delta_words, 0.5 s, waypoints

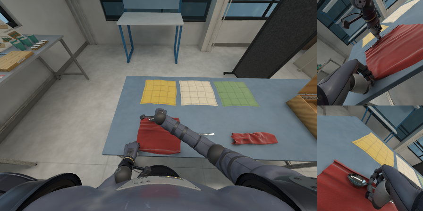R -2 693 378, 0 100 0, 3 0 100, 0, tips 18 38 106, 19 53 108, 7 45 63, -10 43 56, -22 42 51. L -132 696 160, 0 98 21, -2 21 -98, 0, tips 15 -43 122, 21 -56 125, 4 -55 124, -13 -52 122, -28 -54 109. Base. Head 0 54. Camera 715, 0 81 58, 100 0 0

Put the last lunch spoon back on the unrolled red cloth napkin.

R left 3 down 2 away 1 tipaway 0 open 1t500503499i501495497m500500500r500500500l501499500 L right 0t500494498i500506498m500502499r500500500l500500500 B500500500 E500500
